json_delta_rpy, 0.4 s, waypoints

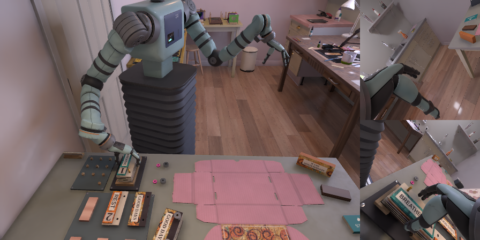R 67 -479 880, 0 0 -100, 94 35 0, 67, tips 13 0 105, 20 79 105, 5 79 105. L 524 184 1116, 0 0 -100, -100 0 0, 81, tips 13 10 103, 18 -89 104, 3 -90 105. Base. Camera 527 -976 1519, -34 75 -57, 92 40 -3

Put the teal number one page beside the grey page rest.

{"right": {"position": {"x": 0.1, "y": 0.1, "z": 0.2}, "grip": 0.69, "thumb": {"thumb_x": 0.0, "thumb_y": 6.0, "thumb_z": 0.0}, "index": {"index_x": 0.0, "index_y": -6.5, "index_z": 0.0}, "middle": {"middle_x": 0.0, "middle_y": -6.4, "middle_z": 0.0}}, "left": {"position": {"x": 0.8, "y": -0.4, "z": -0.1}, "rotation": {"roll": -0.1, "pitch": 0.0, "yaw": 0.0}}}
